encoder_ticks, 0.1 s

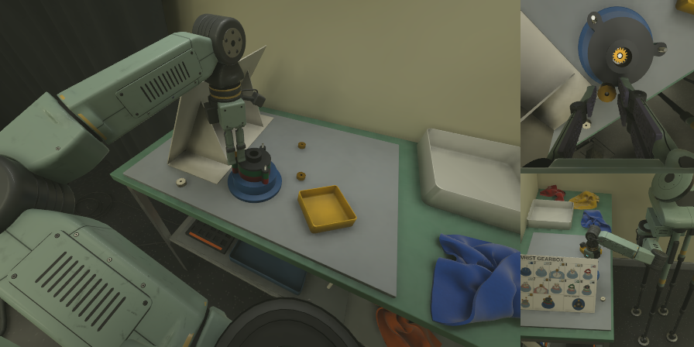R joints -88 110 70 106 65 103 23, 601 218 128, 0 -1 -100, -74 -67 0, 31. Torso joints 577. Base. Head 18 45. Camera 233 25 459, 67 22 -71, 31 -95 0
1049,3297,2842,3251,2782,3217,2312,31,577,0,0,2048,2253,2560

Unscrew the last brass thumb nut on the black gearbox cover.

1061,3270,2823,3250,2802,3246,2636,31,577,0,0,2048,2252,2560
